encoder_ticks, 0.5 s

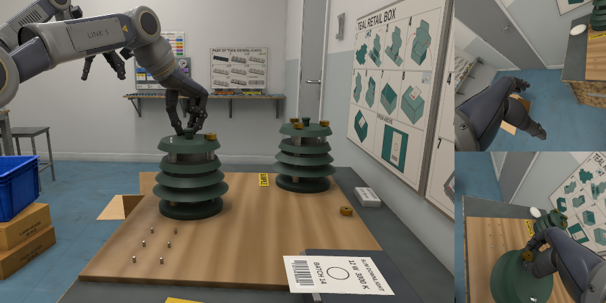R joints 74 12 -91 103 2 -67 16, 463 -159 182, 0 0 -100, 100 6 0, 15, tips 13 30 124, 24 61 124, 6 60 124, -10 43 56, -22 42 51. L joints 18 9 0 118 11 -92 -14, 435 272 289, 0 0 -100, -100 0 0, 96, tips 15 12 123, 21 -106 124, 4 -106 125, -13 -107 122, -28 -104 102. Torso joints 758. Base. Camera 67 -813 321, 60 76 -25, 79 -62 0
2892,2190,1018,3219,2075,1286,2235,15,13,30,124,24,61,124,6,60,124,-10,43,56,-22,42,51,2249,2149,2053,3395,2170,1005,1884,96,15,12,123,21,-106,124,4,-106,125,-13,-107,122,-28,-104,102,758,0,0,2048

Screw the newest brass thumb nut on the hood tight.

2716,2159,1128,3203,1892,1202,2503,0,22,57,114,21,49,120,5,46,118,-10,43,55,-22,42,50,2250,2150,2053,3394,2171,1005,1884,96,15,12,123,21,-106,124,4,-106,125,-13,-107,122,-28,-104,102,758,0,0,2048
